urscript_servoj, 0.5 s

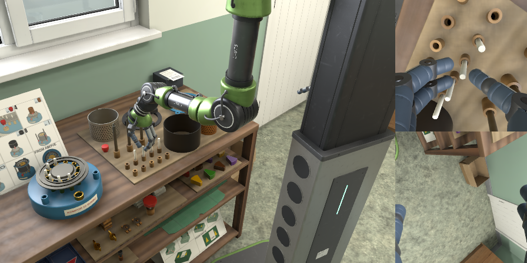R joints -2 -52 139 0 -94 -1, 211 -216 226, 55 3 -84, 84 5 55, 126, tips 0 -75 146, 12 74 147, -12 74 147. L joints 21 -7 90 -19 -52 -152, 416 384 84, -10 -2 -99, 73 68 -9, 17, tips 0 18 145, 12 -17 147, -12 -16 147. Torso joints 806. Base. Camera -645 700 909, 73 -38 -57, -43 -90 3
servoj([-0.0297, -0.9040, 2.4252, -0.0051, -1.6408, -0.0244]) # right
rq_move(0) # right
set_thumb([0.000, -0.075, 0.146]) # right
set_index([0.012, 0.074, 0.147]) # right
set_middle([-0.012, 0.074, 0.147]) # right
servoj([0.3706, -0.1155, 1.5635, -0.3238, -0.9085, -2.6590]) # left
rq_move(220) # left
set_thumb([0.000, 0.018, 0.145]) # left
set_index([0.012, -0.017, 0.147]) # left
set_middle([-0.012, -0.016, 0.147]) # left
set_torso([0.806])
set_base([0.000, 0.000, 0.0000])

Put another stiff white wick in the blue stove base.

servoj([0.3717, -0.1123, 1.5511, -0.3247, -0.8959, -2.6636]) # left
rq_move(222) # left
